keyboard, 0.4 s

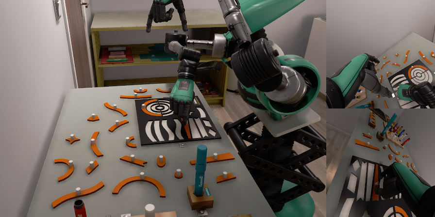R 80 516 862, 0 100 -4, -26 -3 -96, 15, tips 15 25 124, 15 68 125, 6 44 74, -9 40 65, -21 39 59. L 10 207 877, 0 100 0, 99 0 14, 68, tips 15 10 123, 16 -102 124, 6 -43 74, -10 -40 66, -21 -39 60. Base. Camera 550, 0 48 88, 100 0 0

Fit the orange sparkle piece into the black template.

R> a6 r29 w59 e6 L> a53 f49 s18 q1 x30 thumb 0 -17 0 index 0 18 0
